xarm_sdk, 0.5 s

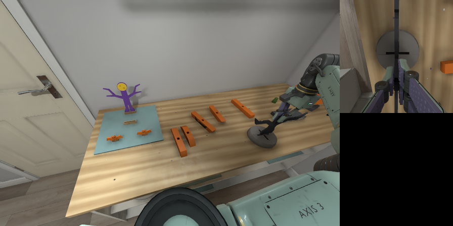R 717 -414 165, 0 -1 -100, 94 35 0, 5. Base. Head 12 43. Camera 237 18 550, 71 16 -68, 21 -98 0
arm.set_servo_cartesian([716.7, -413.6, 164.9, -179.9, 0.5, 110.3])
arm.set_gripper_position(35)
base.move(0.0, 0.0, 0.0)
head.move(12.3, 43.0)

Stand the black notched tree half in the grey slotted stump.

arm.set_servo_cartesian([718.6, -410.6, 159.7, -179.9, 0.1, 110.3])
arm.set_gripper_position(1)
base.move(0.0, -0.2, 0.0)
head.move(12.4, 43.0)
